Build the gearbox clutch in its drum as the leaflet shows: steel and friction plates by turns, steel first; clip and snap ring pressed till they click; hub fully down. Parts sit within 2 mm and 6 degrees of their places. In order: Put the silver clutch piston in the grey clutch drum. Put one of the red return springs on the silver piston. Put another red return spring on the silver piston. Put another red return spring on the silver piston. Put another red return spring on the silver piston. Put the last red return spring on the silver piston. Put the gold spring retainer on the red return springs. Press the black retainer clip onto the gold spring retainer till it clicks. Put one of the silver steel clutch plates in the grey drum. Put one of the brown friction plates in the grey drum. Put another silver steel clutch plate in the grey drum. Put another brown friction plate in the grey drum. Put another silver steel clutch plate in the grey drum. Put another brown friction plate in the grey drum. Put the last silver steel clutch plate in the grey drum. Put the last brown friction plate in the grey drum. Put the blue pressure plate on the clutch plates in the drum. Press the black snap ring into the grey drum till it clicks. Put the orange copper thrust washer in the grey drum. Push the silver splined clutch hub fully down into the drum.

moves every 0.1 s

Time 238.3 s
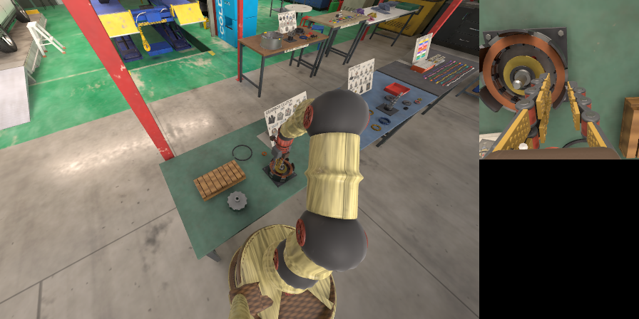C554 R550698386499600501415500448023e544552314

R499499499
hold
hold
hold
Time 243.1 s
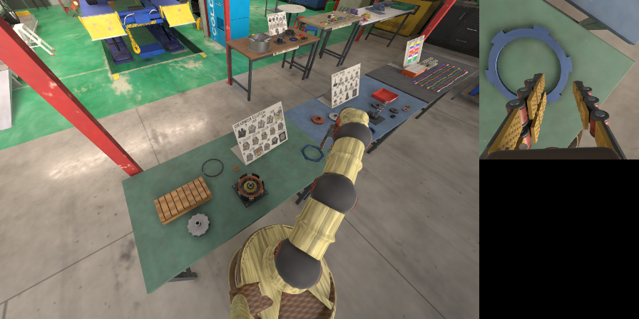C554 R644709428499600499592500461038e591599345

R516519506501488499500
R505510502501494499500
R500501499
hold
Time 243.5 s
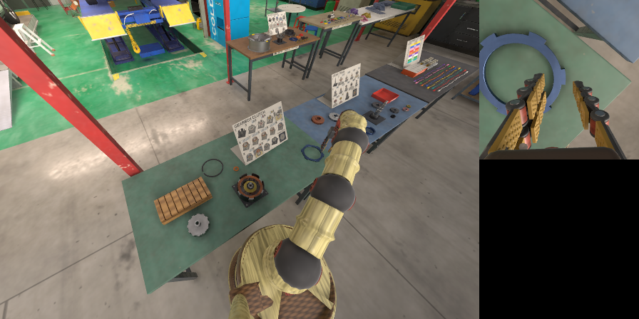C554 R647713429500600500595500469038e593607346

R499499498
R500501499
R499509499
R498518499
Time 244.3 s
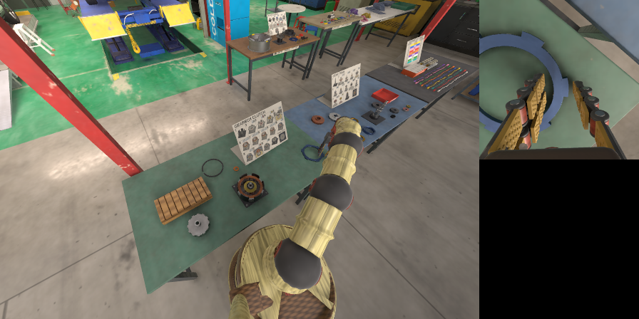C554 R646726430500600500595500468038e594614348

R500505498
hold
R499500498
hold
R499500498500500499462
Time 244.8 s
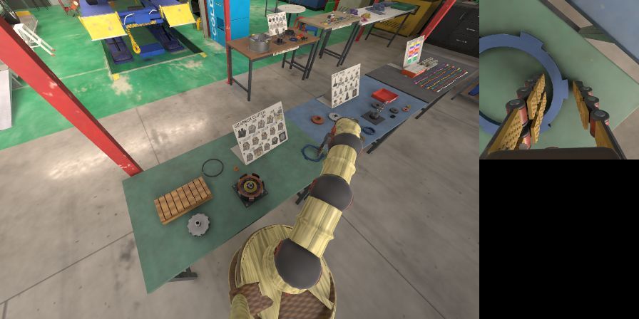C554 R647727430500600500595500469038e595615348

hold
R499501498500500500500
hold
hold
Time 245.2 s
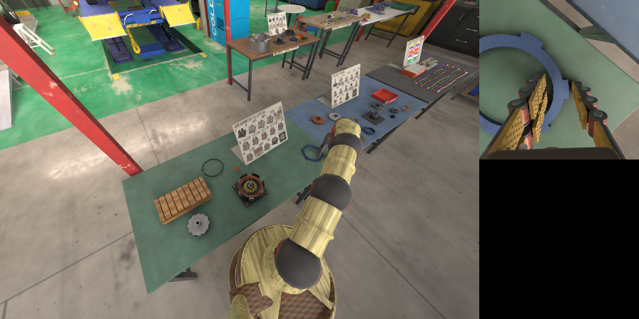C554 R647727430500600501595500469032e595615348

hold
hold
hold
R498495498499500496500
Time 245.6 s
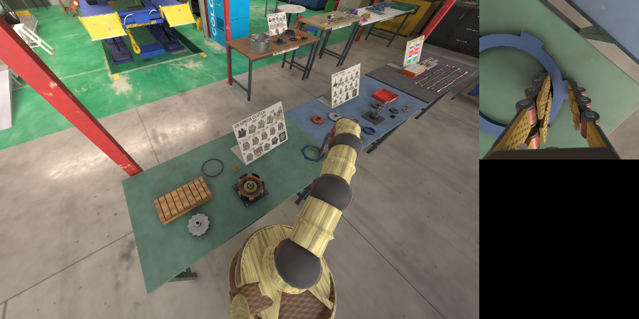C554 R647727430500600501595500469023e595615348

R497490498497500492500
R496485499497500489500
R495481500497500489500
R494480500496500488500
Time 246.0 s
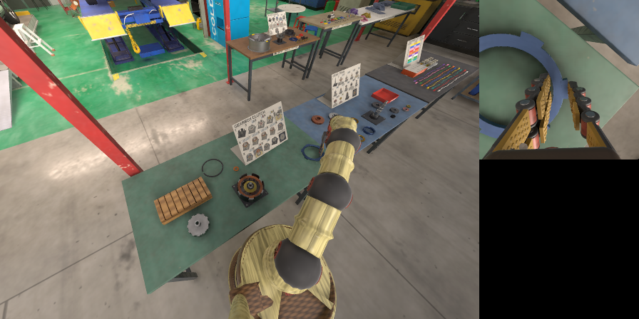C554 R645723430513599496594487469023e589609349

R494479501495500487500
R491474502494499483500
R487469503493499479500
R482459505492500476500
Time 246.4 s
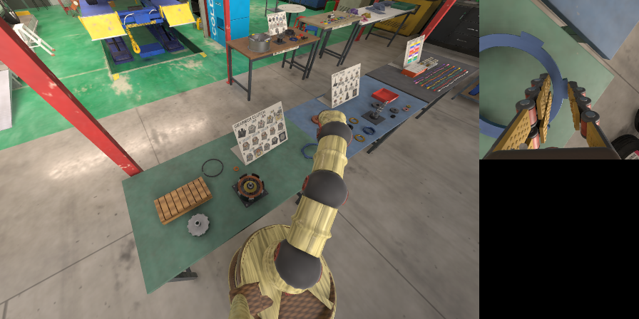C554 R642714430536592488588462471023e578603352

R478451505492500475500
R472448497495501482500
R466451485498501492500
R460461474499502498500
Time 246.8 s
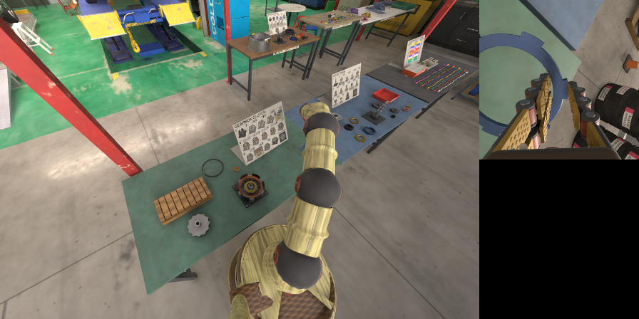C555 R632696428559579481575438475023e565593350

R452471468
R448482466500503500500
R446485467500503501500
R446488466499504501500
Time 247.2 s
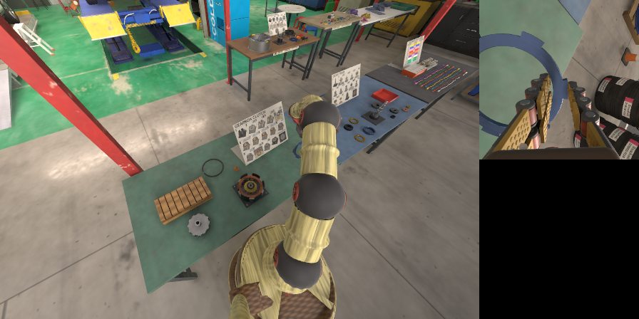C554 R611689416559578480573438473023e554577343

R447488466
R447489465500503501500
R447489465500504501500
R447489465500504501500
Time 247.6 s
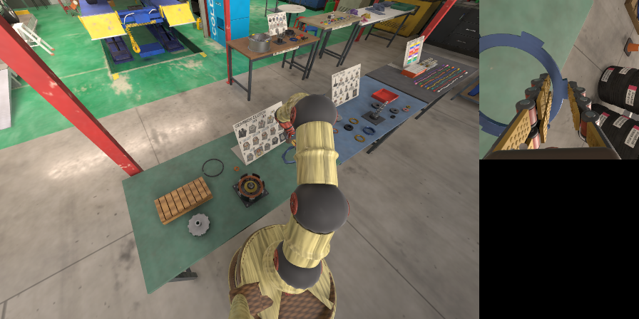C554 R589685402558578478572438470023e543567334

R446489465500503501500
R446489465499503501500
R446489465499504501500
R447490466500504501500
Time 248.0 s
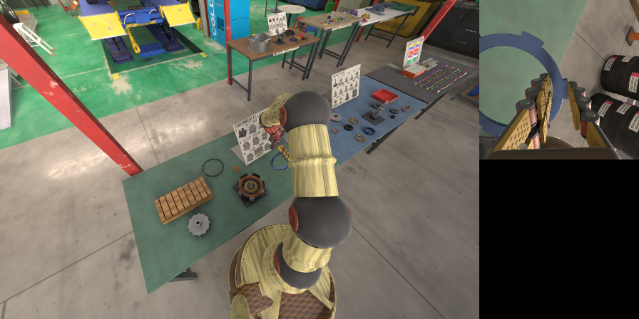C554 R567682388557578475571438468023e533560325

R447490466500503501500
R447490465500503501500
R447490465500503501500
R448491465500503501500
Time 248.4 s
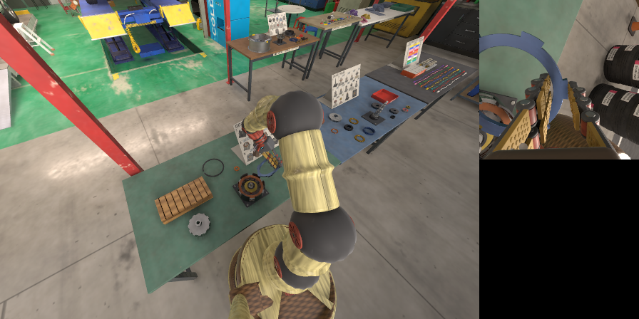C554 R545679374557578474570438465023e524554316

R449493466499503501500
R454496470499503502500
R461499474
R471503481500502501500
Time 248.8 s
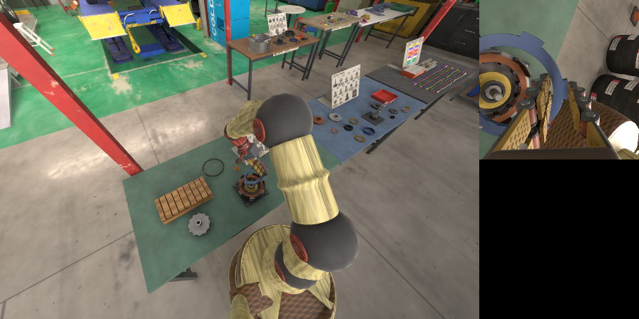C554 R526679362555578472569438463023e517552310

R481506486
R491505493
hold
R500497499
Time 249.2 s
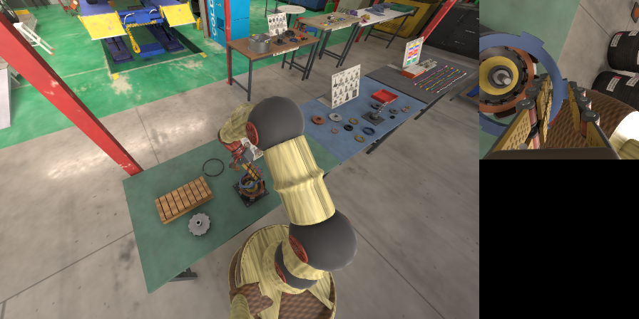C554 R521681358555578471569438463023e515553310

hold
hold
hold
R501498500
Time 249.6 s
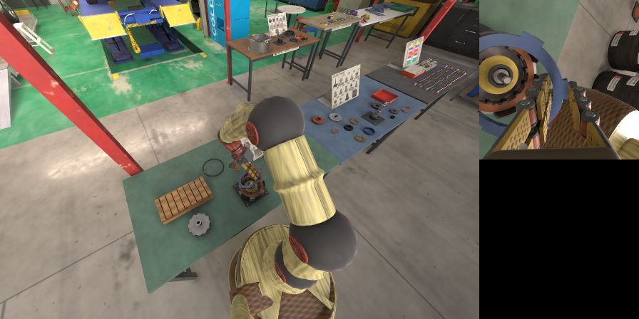C554 R520681358555578471569438463023e514553310

R502498501
hold
R502498499501500501500
R501498499
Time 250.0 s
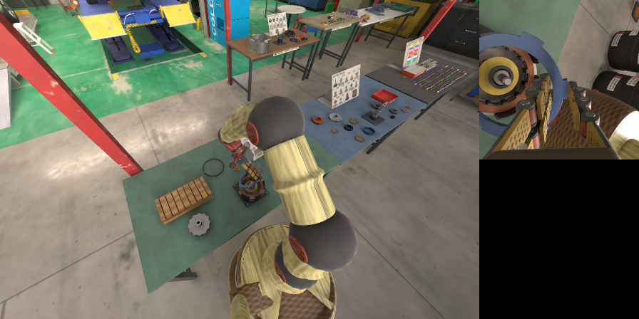C554 R521681358555579471569438462023e515553310

hold
R502499498500500502500
R505503496499500503500
R506509496500500504500
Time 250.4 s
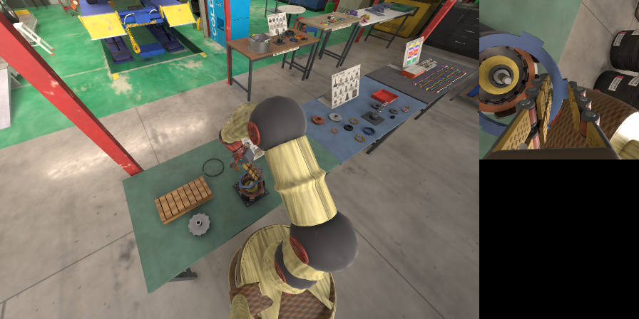C554 R521682358553579471570439463023e516553310

R506515497502500505500
R505520497503499506500
R505522496503499506500
R505520496504500508500
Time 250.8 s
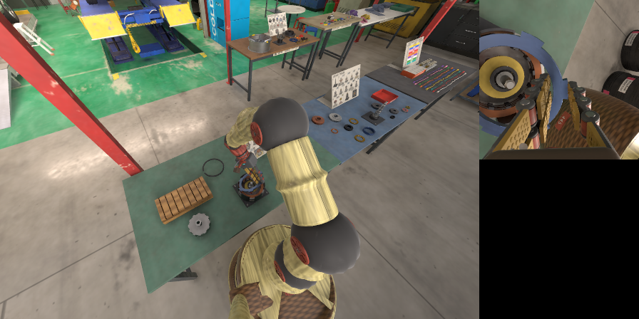C554 R523691356548584474574445462023e517554311

R507516496506500512500
R508513496508500514500
R507514496508500514500
R505515496507500514500
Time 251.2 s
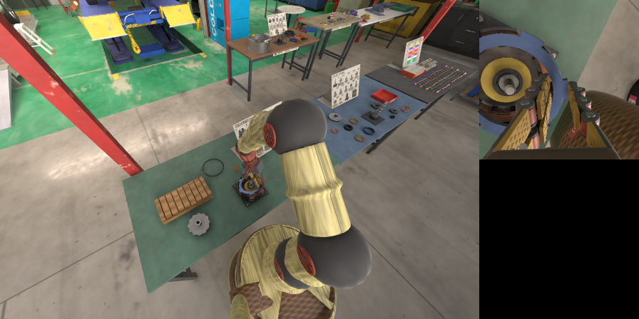C554 R526699355532593483583464457023e523552306

R504516497507500514500
R503519497507500514500
R503525497507500514500
R503522496505499512500
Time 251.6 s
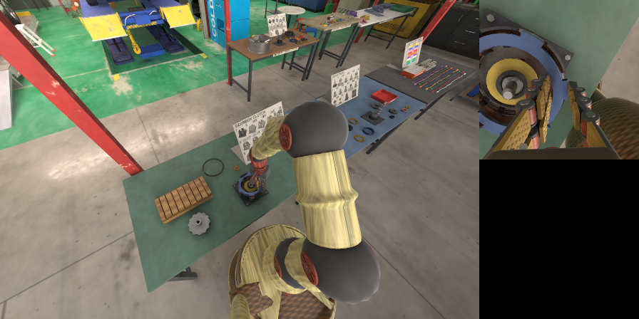C554 R527707355513599493587486454023e530551304

R503512496505499510500
R502508496505500508500e508504499
R501506497504500506500
R501504498502500505500
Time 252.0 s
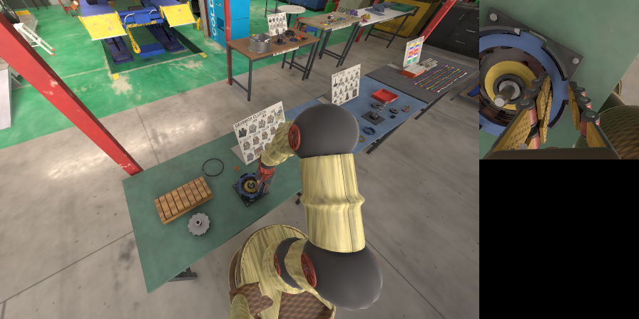C554 R528711354500600500588500453023e534551302

R501501498
hold
hold
R500499498500500499515
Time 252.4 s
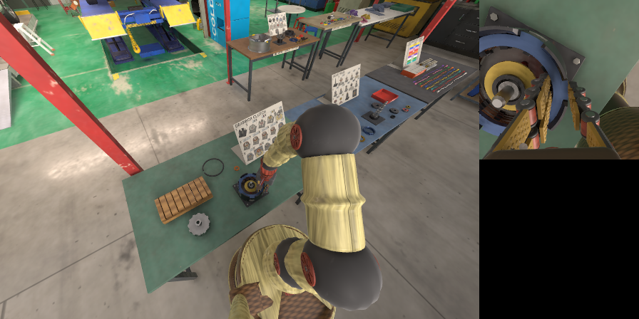C554 R529712354498600501588502453023e535552302

R500499498500500500506
hold
hold
R501496499
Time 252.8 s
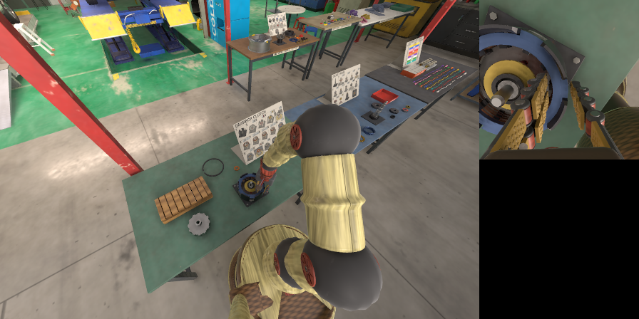C554 R528712354498600501588502453030e534552302

R501484499
R499470502
R489463515
R478465529
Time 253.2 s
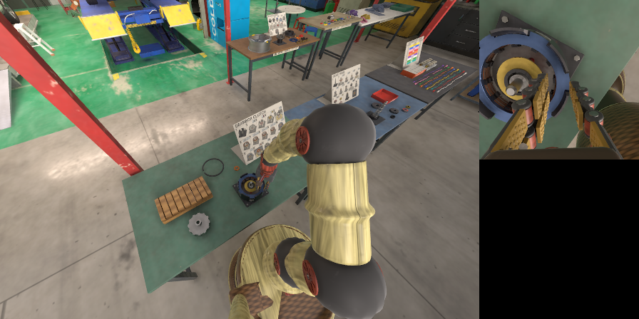C554 R527702356498600501588502453029e534547296

R467478544499500499500
R460493551
R455502550
R451502544
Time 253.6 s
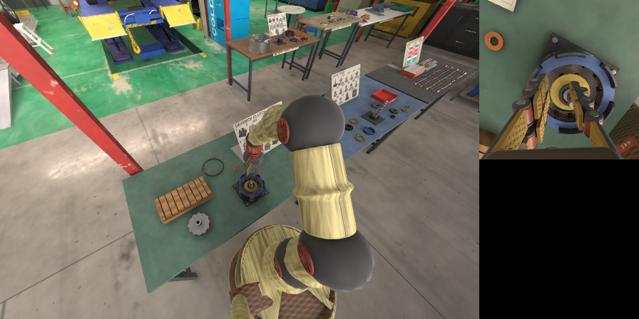C554 R511697376500600499588500453029e527551307

R447501537
R443502531501499501500
R439503526
R438507521
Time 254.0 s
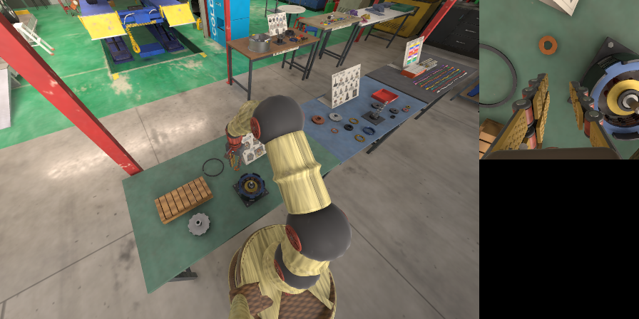C554 R487698390500600499589500454029e515558318

R444517516501500501500
R454527512
R472530507
R488527503
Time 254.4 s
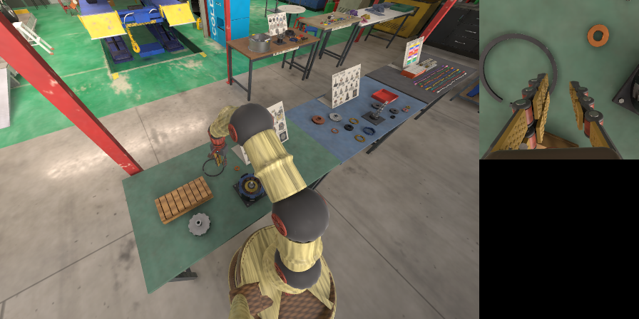C554 R468708395501600499589499454029e505569326

R499516500
R501505499
hold
hold
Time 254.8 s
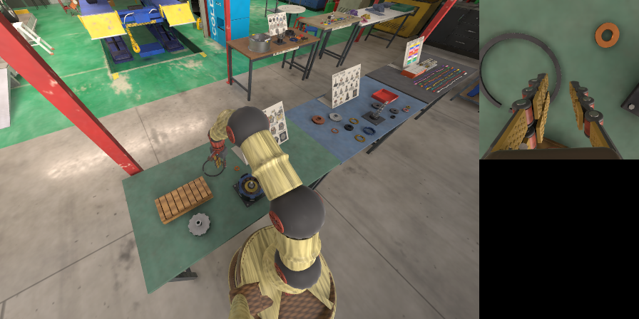C554 R467713396499600500589500454029e503571328

R496499496500507500497
R491499493500514500500
R488501490500521500500
R487505489501526500507
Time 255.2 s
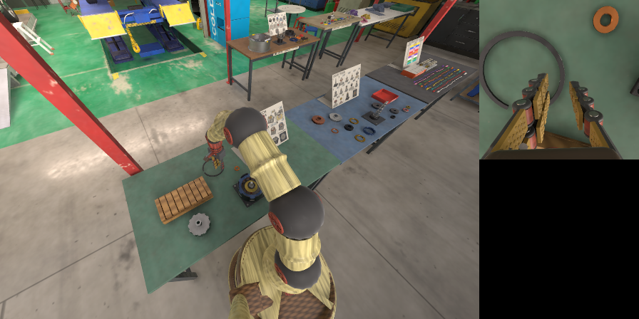C554 R463713393500600500579500439027e501571327

R487508489501528500500
R488508490500528500500
R489509491500529500500
R489511491500528500500
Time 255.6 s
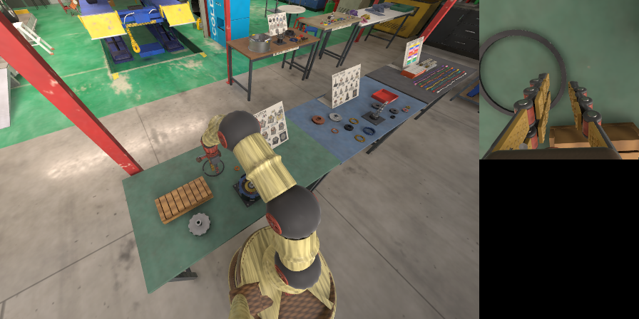C554 R458718389500600500547500412026e497574326

R491513492500525501500
R494514495501521501500
R498514497501512500500
R500513498500504500500
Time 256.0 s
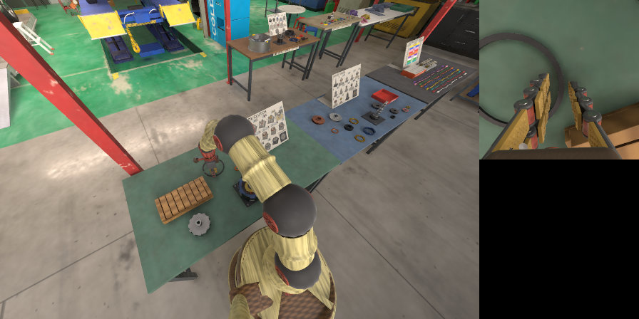C554 R454724387501600501519500402026e494578327

R501507499
hold
hold
R502501499500500500490
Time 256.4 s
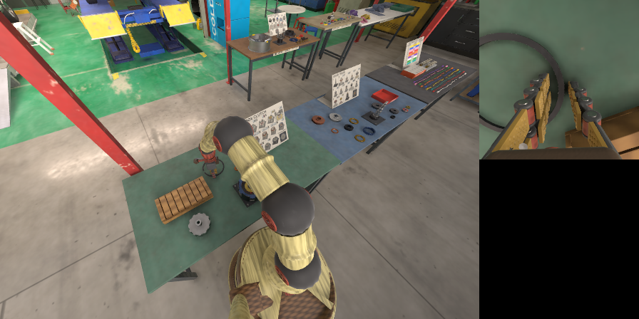C554 R454726387500600500519500402026e493579328

R502502500500500500490
R502502499500500500490
hold
R502502499500500500478
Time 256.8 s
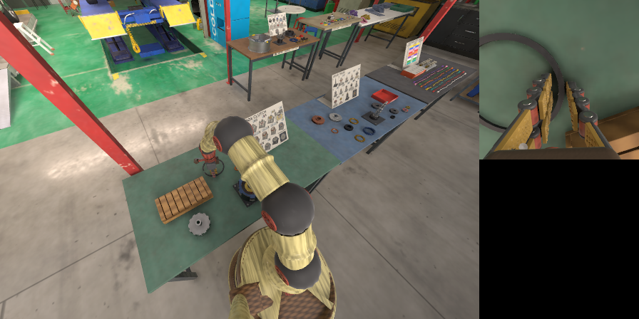C554 R454726388500600500518500402016e493579329

hold
hold
hold
hold
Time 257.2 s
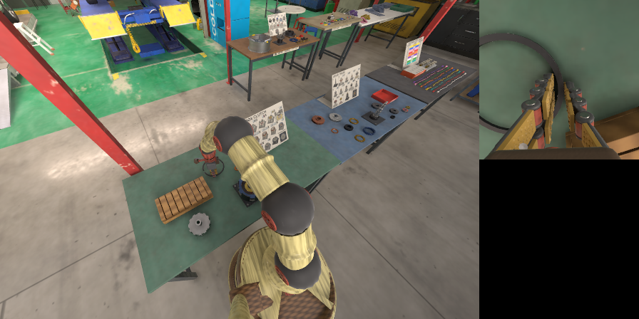C554 R454727388500600500518500402012e493579329

hold
R502495499
R502487499500498500500
R501469499500492500500
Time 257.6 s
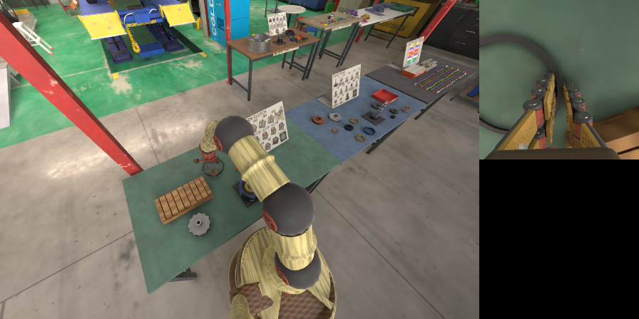C554 R455725387500600500519500402011e494578328

R501452499501485500500
R502440500501478500500
R504437500500473500500
R504437501499471499500
